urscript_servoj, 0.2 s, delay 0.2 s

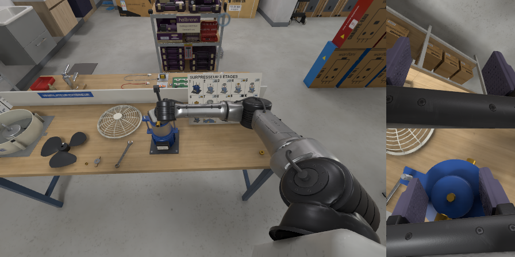R joints 37 58 -44 100 24 -72 -113, 587 -458 237, 61 -35 -71, -50 -86 0, 68. L joints 125 30 -109 76 -60 95 9, 580 193 589, 1 -2 -100, -56 -83 1, 94. Torso joints 462. Base. Head -62 52. Camera 195 -66 805, 29 -54 -79, -88 -47 0
servoj([0.6405, 1.0122, -0.7648, 1.7534, 0.4227, -1.2515, -1.9640]) # right
rq_move(72) # right
servoj([2.1861, 0.5222, -1.9102, 1.3288, -1.0517, 1.6642, 0.1576]) # left
rq_move(0) # left
set_torso([0.462])
set_base([0.000, 0.000, 0.0000])
set_head([-1.0860, 0.9115])

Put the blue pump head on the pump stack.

servoj([0.6430, 1.0899, -0.7272, 1.8687, 0.5525, -1.3479, -1.9504]) # right
servoj([2.1863, 0.5229, -1.9101, 1.3314, -1.0512, 1.6636, 0.1594]) # left
set_base([0.000, 0.000, -0.0001])
